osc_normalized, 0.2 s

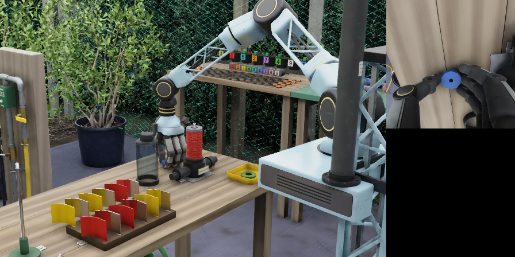R 807 22 23, -1 0 -100, -100 3 1, 41, tips 0 -32 175, 30 26 178, 0 32 178, -30 26 177. Camera -770 1302 745, 72 -64 -28, -66 -75 0

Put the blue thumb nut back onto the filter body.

[0.001, 0.000, 0.136, 0.000, 0.002, 0.042, 0.66, 0.000, 0.000, 0.000, 0.000, 0.000, 0.000, 0.000, 0.000, 0.000, 0.000, 0.000, 0.000]
